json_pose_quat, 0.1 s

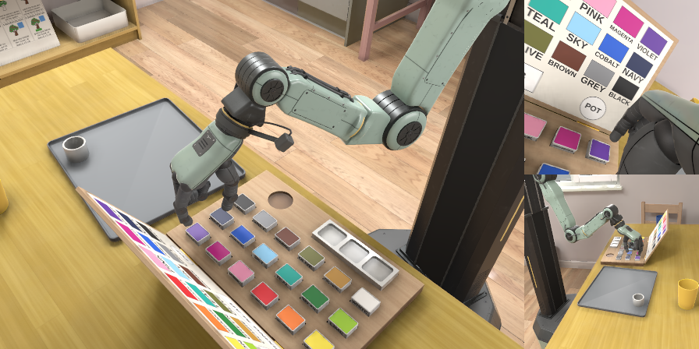R 653 -18 943, 0 0 -100, 100 -2 0, 36, tips 19 18 149, 20 95 150, 8 52 89, -14 48 80. Base. Camera 865 564 1607, -36 -64 -68, -87 49 0
{"arm": {"position": [0.653, -0.018, 0.943], "rotation": [0.002, -0.714, -0.700, 0.000], "gripper": 0.036, "thumb": [0.019, 0.018, 0.149], "index": [0.020, 0.095, 0.150], "middle": [0.008, 0.052, 0.089], "ring": [-0.014, 0.048, 0.080]}, "base": [0.000, 0.000, 0.000]}

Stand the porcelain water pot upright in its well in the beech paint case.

{"arm": {"position": [0.673, -0.064, 0.944], "rotation": [-0.003, -0.735, -0.678, 0.003], "gripper": 0.037, "thumb": [0.020, 0.018, 0.149]}}
